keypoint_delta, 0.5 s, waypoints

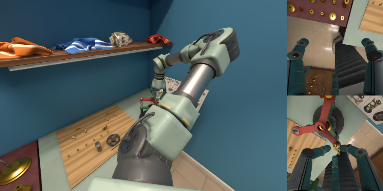R 96 380 563, 0 100 0, 74 0 -67, 28, tips 0 -22 147, 19 11 147, -19 11 146. L -423 310 -19, 0 100 0, 10 0 99, 142, tips 0 82 147, 71 -41 147, -71 -41 147. Base. Head -84 32. Camera 635, 0 53 85, 100 0 0

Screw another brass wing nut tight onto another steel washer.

R497500489490500441509500560t500500500i500500500m500500500 L500500500 B500500500
